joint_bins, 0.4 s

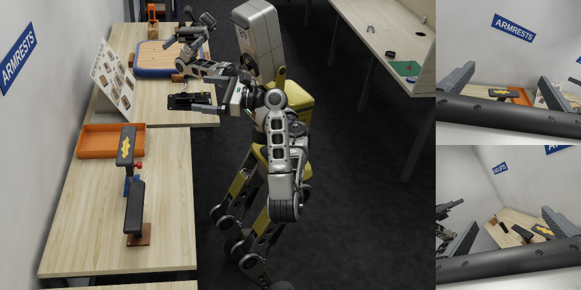R joints 57 66 24 140 -78 78 46, 288 -210 544, 78 63 -7, 60 -77 -22, 110. L joints 80 52 -9 133 -98 80 48, 356 161 572, 77 -63 -7, -61 -77 19, 110. Torso joints 393. Base. Camera 741 1090 1171, -34 -71 -61, -91 41 2

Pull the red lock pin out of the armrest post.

126 127 128 128 127 128 127 255 126 127 127 127 127 127 127 255 128 135 128 130
